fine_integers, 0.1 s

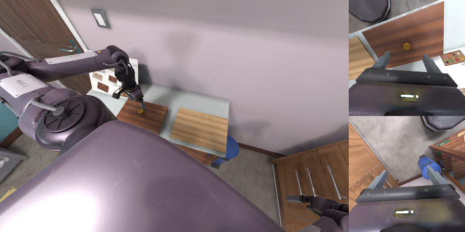R 395 -429 104, 0 0 -100, 0 100 0, 110. L 293 493 173, 0 1 -100, -3 100 1, 90. Base. Head 40 58. Camera 106 45 726, 40 33 -85, 64 -77 0
39453,-42883,10403,-5,-31395,22,11000,29277,49251,17333,422,-31403,-104,9020,0,0,0,6973,10208

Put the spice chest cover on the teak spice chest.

done
